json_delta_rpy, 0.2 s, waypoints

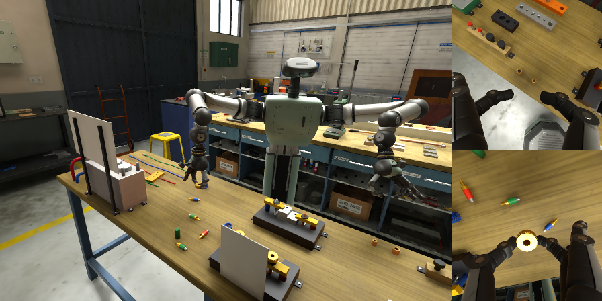R 532 -426 137, 1 -1 -100, -63 -78 0, 28, tips 0 -24 144, 23 84 143, 0 22 146, -23 78 145. L 588 336 188, 57 2 -82, 4 -100 0, 39, tips 0 30 129, 23 -101 131, 0 -28 131, -23 -103 129. Base. Camera 1444 -169 655, -93 -14 -35, -16 99 2

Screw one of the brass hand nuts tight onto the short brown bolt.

{"right": {"position": {"x": -1.7, "y": -2.3, "z": 0.0}, "rotation": {"roll": 0.5, "pitch": -0.1, "yaw": 0.0}, "grip": 0.11, "thumb": {"thumb_x": 0.0, "thumb_y": 20.2, "thumb_z": -7.0}, "index": {"index_x": 0.0, "index_y": 5.0, "index_z": -3.4}, "middle": {"middle_x": 0.0, "middle_y": -30.4, "middle_z": -13.2}, "ring": {"ring_x": 0.0, "ring_y": -0.4, "ring_z": 0.2}}, "left": {"position": {"x": 0.3, "y": -2.0, "z": 2.0}, "rotation": {"roll": 0.0, "pitch": 0.2, "yaw": 0.4}, "grip": 0.32, "thumb": {"thumb_x": 0.0, "thumb_y": 0.8, "thumb_z": 0.1}, "index": {"index_x": 0.0, "index_y": -2.7, "index_z": -2.6}, "middle": {"middle_x": 0.0, "middle_y": 0.3, "middle_z": -0.2}, "ring": {"ring_x": 0.0, "ring_y": 0.8, "ring_z": 0.5}}, "base": {"forward": 1.6, "left": 10.0, "turn_left": 2.1}}
